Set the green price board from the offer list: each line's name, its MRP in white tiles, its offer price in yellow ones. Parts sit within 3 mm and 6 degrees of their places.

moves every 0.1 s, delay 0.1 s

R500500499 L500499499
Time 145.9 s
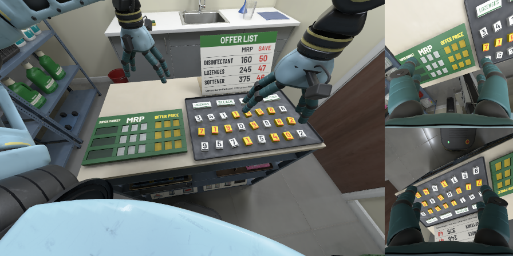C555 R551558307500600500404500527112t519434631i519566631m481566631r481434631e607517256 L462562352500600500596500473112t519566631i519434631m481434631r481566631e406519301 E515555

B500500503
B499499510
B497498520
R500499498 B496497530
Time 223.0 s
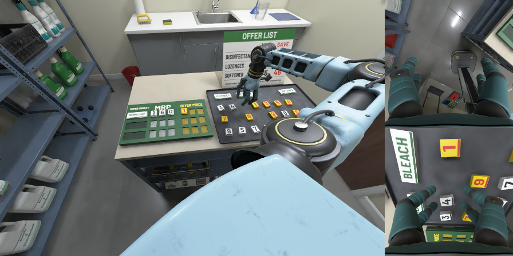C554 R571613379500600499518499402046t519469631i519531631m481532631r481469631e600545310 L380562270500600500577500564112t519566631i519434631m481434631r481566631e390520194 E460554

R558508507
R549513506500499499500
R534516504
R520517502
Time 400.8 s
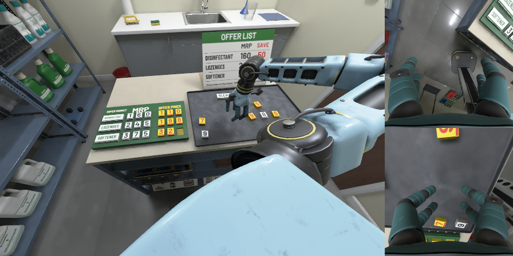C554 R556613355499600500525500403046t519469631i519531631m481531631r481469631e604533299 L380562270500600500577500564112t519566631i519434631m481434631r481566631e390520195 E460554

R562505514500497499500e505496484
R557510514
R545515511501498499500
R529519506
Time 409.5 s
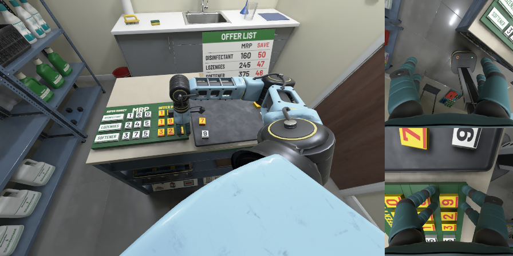C554 R490619336499600500512500401046t519469631i519531631m481531631r481469631e567567335 L380562270500600500577500564112t519566631i519434631m481434631r481566631e390520194 E460554

R501484500
R500485500
R501490499
hold
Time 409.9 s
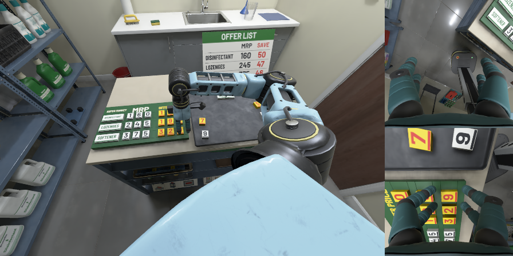C554 R490614337499600500512501401046t519469631i519531631m481531631r481469631e567565336 L380562270500600500577500564112t519566631i519434631m481434631r481566631e390520194 E460554

R501498499
hold
hold
R500494499t500494500i500506500m500506500r500494500
R501487499t500482500i500518500m500518500r500482500
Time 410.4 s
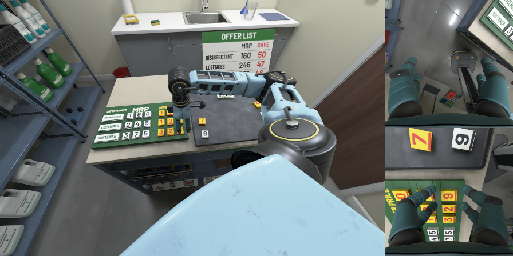C554 R490613337500600500512500401046t519469631i519531631m481531631r481469631e567565336 L380562270500600500577500564112t519566631i519434631m481434631r481566631e390520194 E460554

R502479499t500471500i500529500m500529500r500471500
R505472499t500474500i500529500m500530500r500471500
R510465499t500483499
R516461498t500492499m500510499
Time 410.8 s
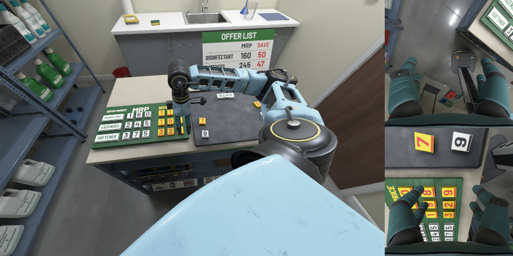C554 R491605336499600501512501401104t519439632i519560632m481560632r481440632e567562336 L381562270500600500577500564112t519566631i519434631m481434631r481566631e390520194 E460554

R524461497
R532464497t500498500
R537470497
R540476497499500499500
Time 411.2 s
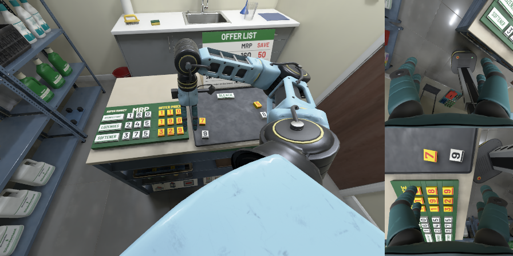C554 R500592336499600501512501401112t519434631i519566631m481566631r481434631e576556333 L381562270500600500577500564112t519566631i519434631m481434631r481566631e390520194 E460554

R538482497
R533486497
R525490497
R518493498
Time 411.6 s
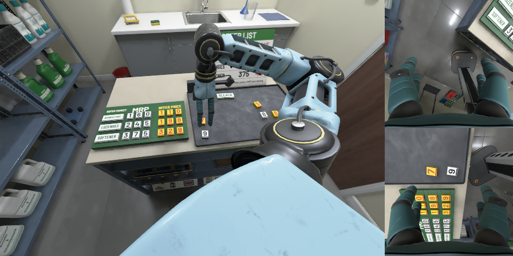C554 R512586335499600500512500401112t519434631i519566631m481566631r481434631e587550326 L380562270500600500577500564112t519566631i519434631m481434631r481566631e390520195 E460554

R510496498
R505498499
hold
hold
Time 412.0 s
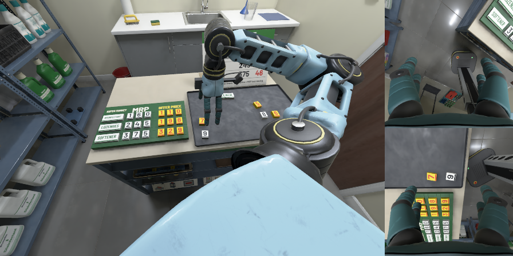C554 R515585335500600500512500401112t519434631i519566631m481566631r481434631e589549324 L380562270500600500577500564112t519566631i519434631m481434631r481566631e390520195 E460554

hold
hold
hold
hold
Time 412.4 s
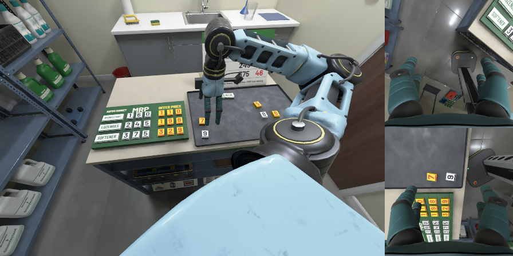C554 R515585335500600500512500401112t519434631i519566631m481566631r481434631e589549324 L380562270500600500577500564112t519566631i519434631m481434631r481566631e390520195 E460554

hold
hold
hold
hold
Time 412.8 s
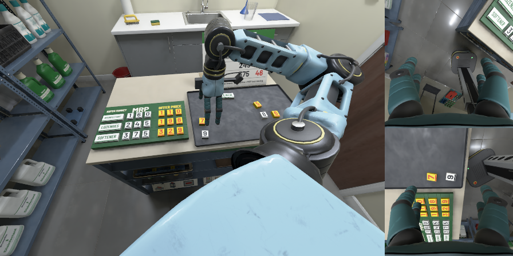C554 R515585335500600500512500401112t519434631i519566631m481566631r481434631e589549324 L380562270500600500577500564112t519566631i519434631m481434631r481566631e390520195 E460554

done
